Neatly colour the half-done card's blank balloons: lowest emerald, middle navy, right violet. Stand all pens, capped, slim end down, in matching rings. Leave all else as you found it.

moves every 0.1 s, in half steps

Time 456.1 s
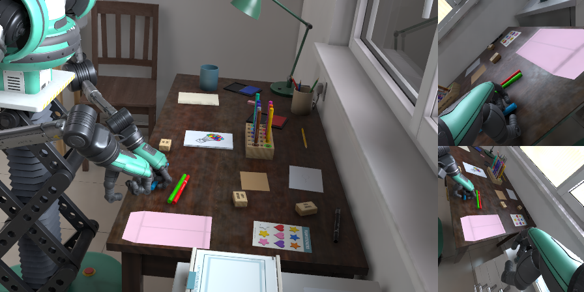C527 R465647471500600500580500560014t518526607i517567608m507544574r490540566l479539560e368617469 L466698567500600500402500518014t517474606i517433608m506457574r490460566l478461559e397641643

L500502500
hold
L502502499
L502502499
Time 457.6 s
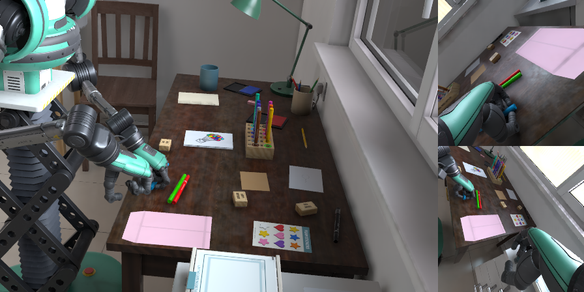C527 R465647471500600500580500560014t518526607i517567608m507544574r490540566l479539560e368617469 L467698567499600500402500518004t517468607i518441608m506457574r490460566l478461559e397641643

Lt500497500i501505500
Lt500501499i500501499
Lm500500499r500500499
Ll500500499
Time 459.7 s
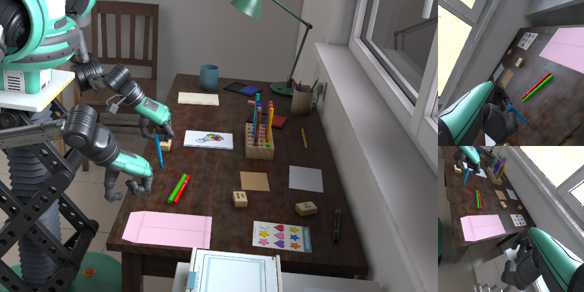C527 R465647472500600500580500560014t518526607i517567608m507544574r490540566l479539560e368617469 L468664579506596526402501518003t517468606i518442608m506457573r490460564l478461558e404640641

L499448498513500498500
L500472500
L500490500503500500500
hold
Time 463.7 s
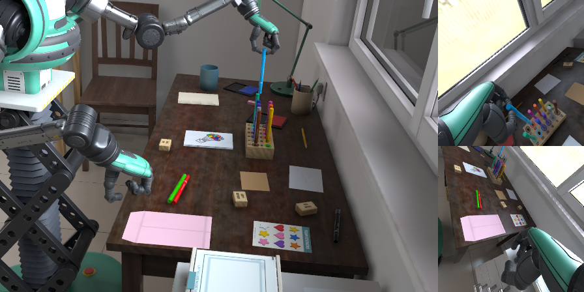C527 R465647471500600500580500560014t518526607i517567608m507544574r490540566l479539560e368617469 L547618660502599483405507531002t518466606i518443608m506455563r490457556l478458551e450604659

L500500500
hold
L498512501
L498534504
L497558507
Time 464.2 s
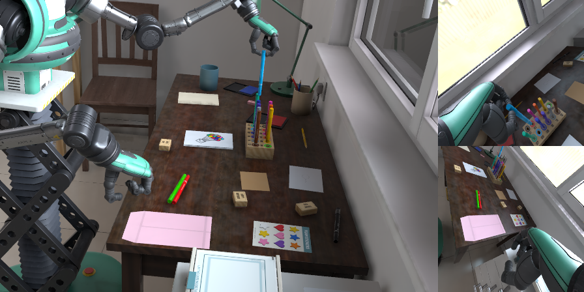C527 R465647471500600500580500560014t518526607i517567608m507544574r490540566l479539560e368617469 L547621660502599484405507531002t518466606i518443608m506455563r490457556l478458551e450605659

L497574507
L496582505
L498584504
L498578501
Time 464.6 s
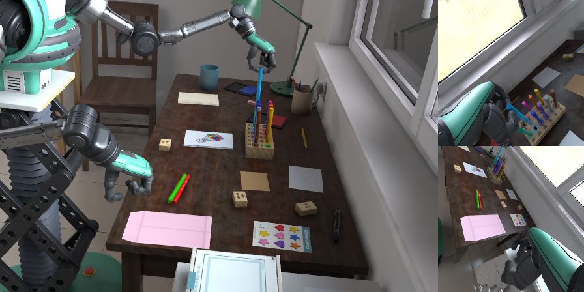C527 R465647471500600500580500560014t518526607i517567608m507544574r490540566l479539560e368617469 L547637661502599484405507531002t518466606i518443608m506455563r490457556l478458551e446611659

L500568500
L500554500
L500540500
L500524500
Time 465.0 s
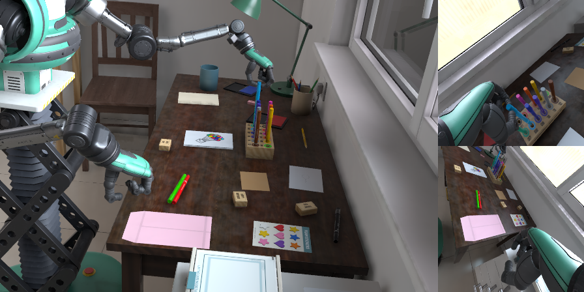C527 R465647471500600500580500560014t518526607i517567608m507544574r490540566l479539560e368617469 L547649661502599483405507531002t518466606i518443608m506455563r490457556l478458551e444613657

L500510500
L500502500
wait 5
L498498501
hold
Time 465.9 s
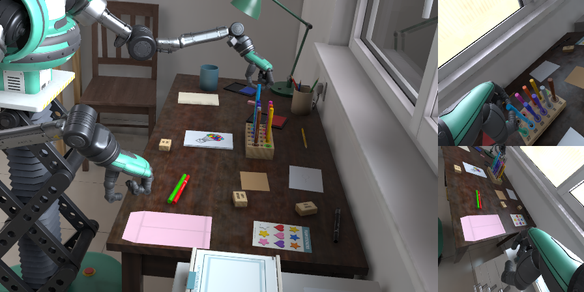C527 R465647471500600500580500560014t518526607i517567608m507544574r490540566l479539560e368617469 L547650661502599484405507531002t518466606i518443608m506455563r490457556l478458551e444613657

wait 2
L501500502
L500504503
L500506503
L500508503
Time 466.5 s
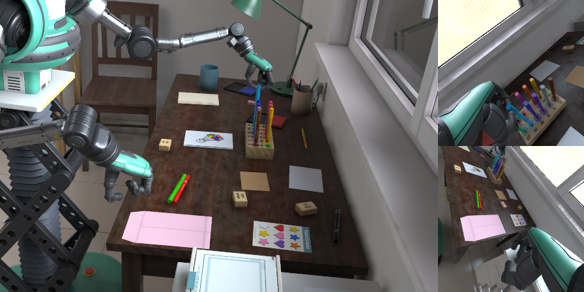C527 R465647471500600500580500560014t518526607i517567608m507544574r490540566l479539560e368617469 L547651662502599484405507531002t518466606i518443608m506455563r490457556l478458551e444614657

L500508503
L500508500
L500510500
L500512500
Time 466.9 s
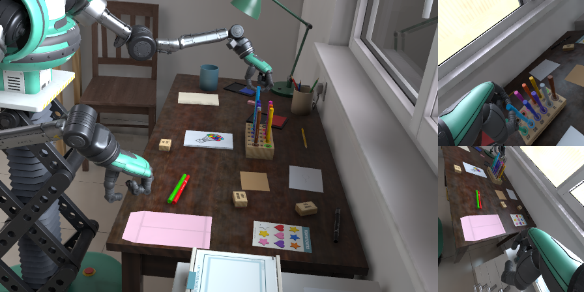C527 R465647471500600500580500560014t518526607i517567608m507544574r490540566l479539560e368617469 L547652662502599484405507531002t518466606i518443608m506455563r490457556l478458551e444614657

L500512500
L500512500
L500512500
L500512500
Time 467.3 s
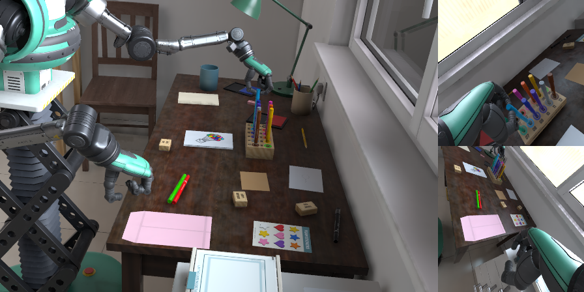C527 R465647471500600500580500560014t518526607i517567608m507544574r490540566l479539560e368617469 L547655662502599484405507531002t518466606i518443608m506455563r490457556l478458551e444614657

L500512500
L500512500
L500512500
L500510500t500492496i502510495
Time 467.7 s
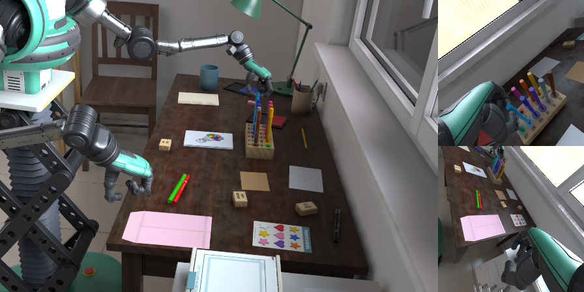C527 R465647471500600500580500560014t518526607i517567608m507544574r490540566l479539560e368617469 L547658662502599484405507530002t518466606i518443608m506455563r490457556l478458551e444614657

L500510500
L500510500
L499510498
L500508500
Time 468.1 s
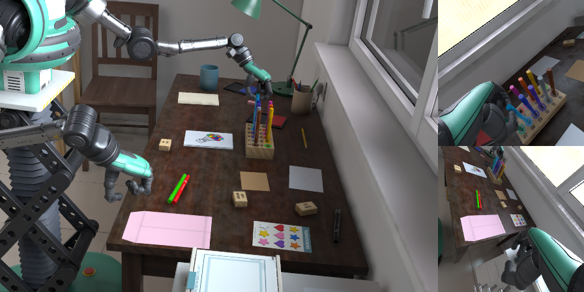C527 R465647471500600500580500560014t518526607i517567608m507544574r490540566l479539560e368617469 L547660662502599484405507530002t518466606i519443608m506455563r490457556l478458551e444614656

hold
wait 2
Lt500496498i501505497
Lt500500499i500501500
Lt500501500i500499500
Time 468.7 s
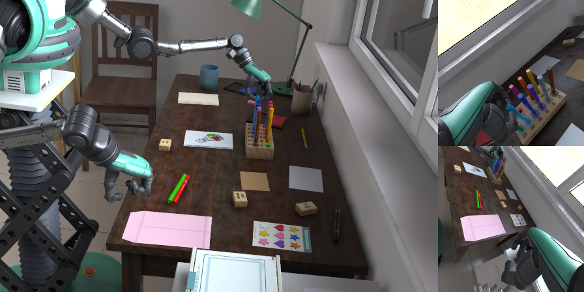C527 R465647471500600500580500560014t518526607i517567608m507544574r490540566l479539560e368617469 L547661662502599484405507530002t518466606i518443608m506455563r490457556l478458551e444614656

Lt500502500i500498500
Lt500503500i500498500
Lt500503500i500497499
Lt500505500i499494499m500501504r500502504l501502502
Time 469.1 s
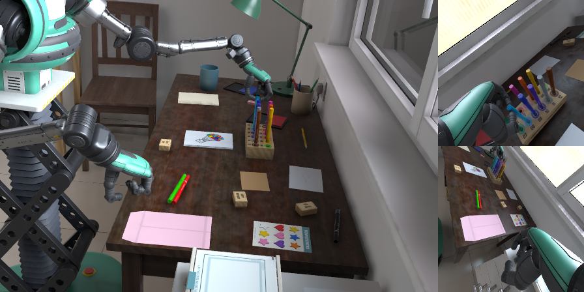C527 R465647471500600500580500560014t518526607i517567608m507544574r490540566l479539560e368617469 L547661662502599484405507530006t518469606i518440608m506455563r490457556l478458551e444614656

Lt500502500m500500506l501502503
Li499497500m500500506r500502507l501502506
Lt500499500m500500506l500501505
Lt500499500m500501505l500501503
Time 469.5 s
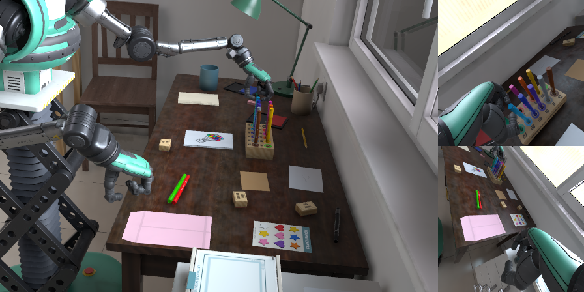C527 R465647471500600500580500560014t518526607i517567608m507544574r490540566l479539560e368617469 L547661662502599484405507530011t518471606i518435608m506456570r490459562l479461556e444614656

Lm500501504r500500502l500500502
Lm500500502r500500502l500500502
hold
Lr500500502
L499490498m500500501
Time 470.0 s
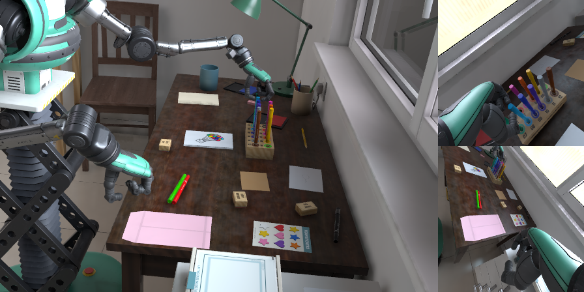C527 R465647471500600500580500560014t518526607i517567608m507544574r490540566l479539560e368617469 L547661662502599484405507530010t518471606i518435608m506457574r490459565l478461559e444614656

L499472498
L498456501
L498450501
L500448500501500502500
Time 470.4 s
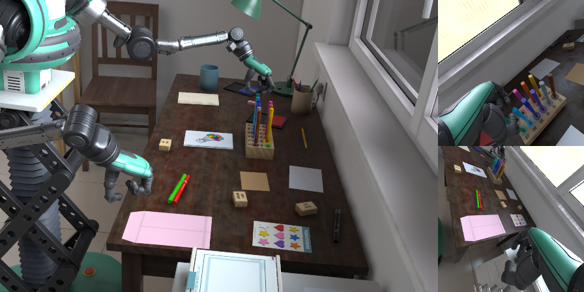C527 R465647471500600500580500560014t518526607i517567608m507544574r490540566l479539560e368617469 L546653662502599484405507530010t518471606i518435608m506457574r490459566l478461559e444614657

L499444498503500505500
L499438496506500508500t500503500i500497500
L496432491506498508500
L490426483509498509500
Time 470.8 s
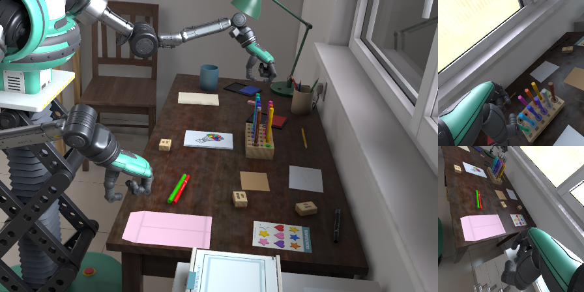C527 R465647471500600500580500560014t518526607i517567608m507544574r490540566l479539560e368617469 L546641661498599487405502530013t518473606i517433608m506457574r490459566l478461559e446611658

L483420473509496509500
L477418457511496509500
L468420442513496511500
L459428429514496510500
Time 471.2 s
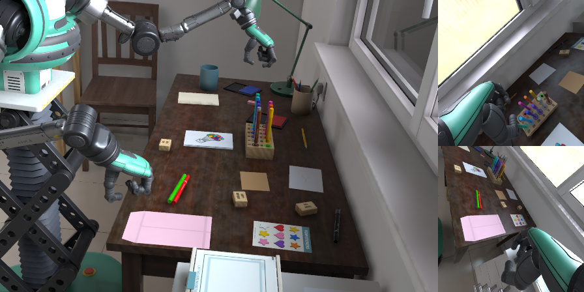C527 R465647472500600500580500560014t518526607i517567608m507544574r490540566l479539560e368617469 L542625653492600494404494528014t518474606i517432608m506457574r490459566l478461559e448609657

L451440417513494508500
L445454409511494505500
L444470405511496505500e498522462
L442482401510498503500
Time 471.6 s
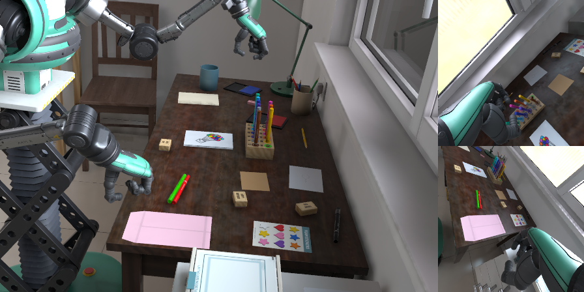C527 R465647471500600500580500560014t518526607i517567608m507544574r490540566l479539560e368617469 L533616638489599502404489524014t518474606i517432608m506457574r490459566l478461559e448612652

L441494400508498501500
L439504401508496501500
L439512401507498500500
L440520403504498499500e484524477
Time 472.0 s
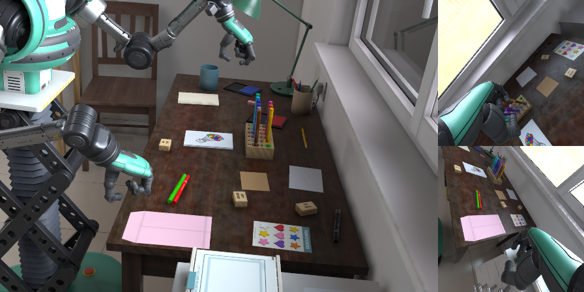C527 R465647471500600500580500560014t518526607i517567608m507544574r490540566l479539560e368617469 L519615616488599509403486520014t518474606i517432608m506457574r490459566l478461559e446618644

L441528404503498498500e483520487
L442536409503498498500e483520487
L443542410503500498500e484516492
L444546412500500497500e482518488
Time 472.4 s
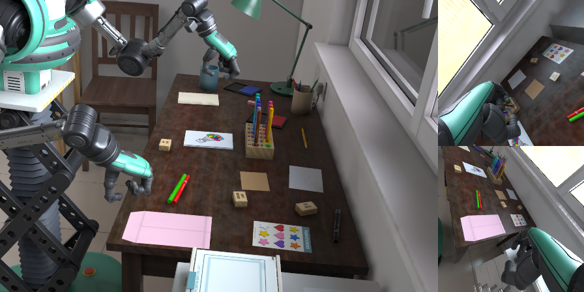C527 R465647471500600500580500560014t518526607i517567608m507544574r490540566l479539560e368617469 L508622597490599512403488519014t518474606i517432608m506457574r490459566l478461559e442622642

L446552414499500496500e484514492
L448560417499500496500e484516492
L450564420499500496500e483516490
L454570425498500497500e485512493
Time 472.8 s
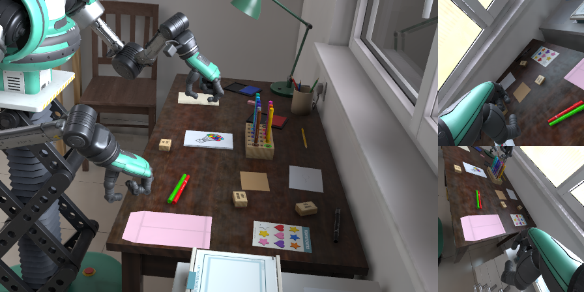C527 R465647471500600500580500560014t518526607i517567608m507544574r490540566l479539560e368617469 L498633579493599512402490518014t518474606i517432608m506457574r490459566l478461559e439625640

L456574428497502495500e481514494
L458580434495502496500e473522490
L459586439494502495500e465528486
L464590447494502495500
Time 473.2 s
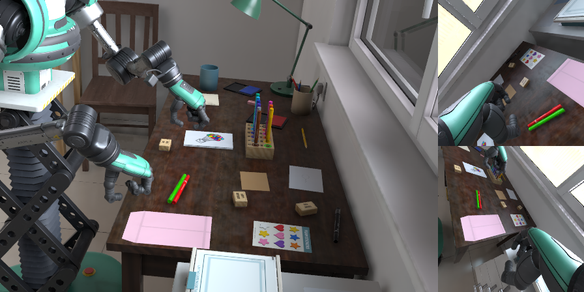C527 R465647471500600500580500560014t518526607i517567608m507544574r490540566l479539560e368617469 L489650565496599510402494519014t518474606i517432608m506457574r490459566l478461559e434629637

L470592455492502496500
L476590463490502497500
L482588471490502497500
L486582480493502497500
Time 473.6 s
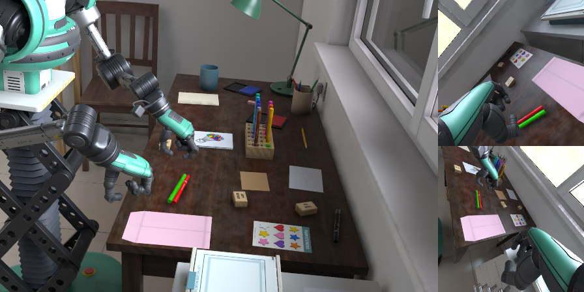C527 R465647471500600500580500560014t518526607i517567608m507544574r490540566l479539560e368617469 L485666557498600506402497520014t518474606i517432608m506457574r490459566l478461559e426633636

L491576487493502497500
L495564493493502497500
L498556497494502499500
L500544500496502501500e495500506
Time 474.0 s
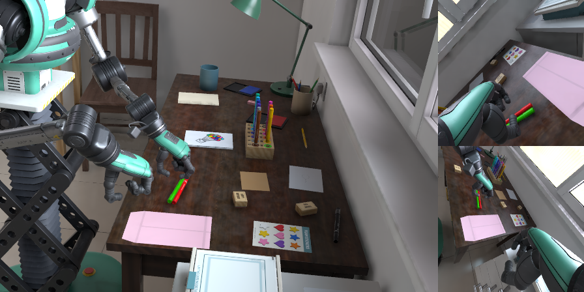C527 R465647471500600500580500560014t518526607i517567608m507544574r490540566l479539560e368617469 L483681555500600502402499521014t518474606i517432608m506457574r490459566l478461559e422635637

L500534500e499500506
L501520502
hold
hold
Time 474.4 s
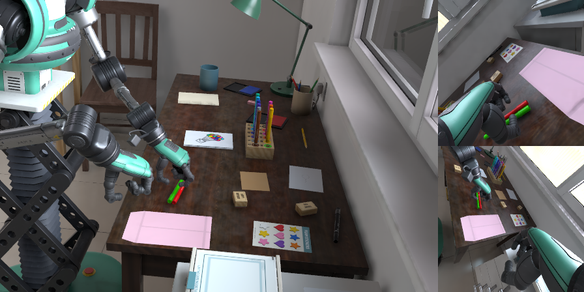C527 R465647471500600500580500560014t518526607i517567608m507544574r490540566l479539560e368617469 L483687555499600500402499522014t518474606i517432608m506457574r490459566l478461559e422636637

hold
L502502489
L502508479500498500500
L504512468499496498500
L506516467
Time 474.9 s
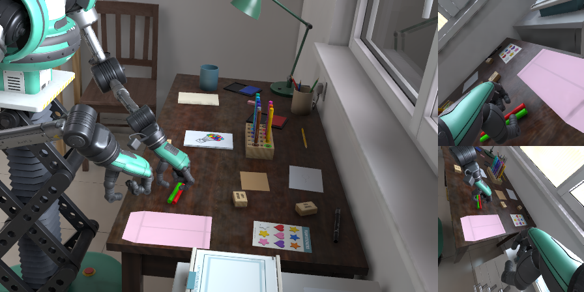C527 R465647471500600500580500560014t518526607i517567608m507544574r490540566l479539560e368617469 L483689551499600500402499521014t518474606i517432608m506457574r490459566l478461559e422636633

L504520468500496500500
L505524472500496500500
L503526480
L502524489499498498500
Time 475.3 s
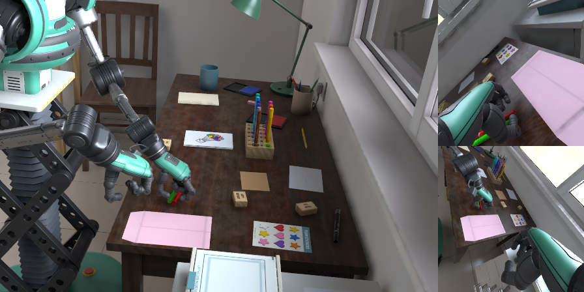C527 R465647471500600500580500560014t518526607i517567608m507544574r490540566l479539560e368617469 L484693546499600500402499518014t518474606i517432608m506457574r490459566l478461559e423635626

L500520497
L500516500
L501510509
L502504516
